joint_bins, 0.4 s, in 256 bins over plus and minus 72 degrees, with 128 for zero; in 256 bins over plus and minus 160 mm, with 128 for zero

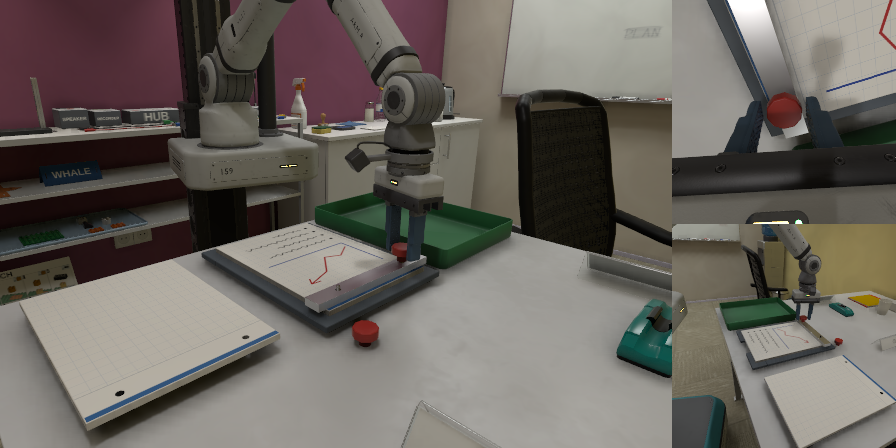R joints -10 51 85 0 44 -82, 672 102 63, 0 0 -100, -100 -3 0, 42. Torso joints 486. Base. Camera 1188 -293 318, -83 45 -32, 47 88 1

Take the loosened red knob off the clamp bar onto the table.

128 128 128 129 128 213 97 128 128 128 128
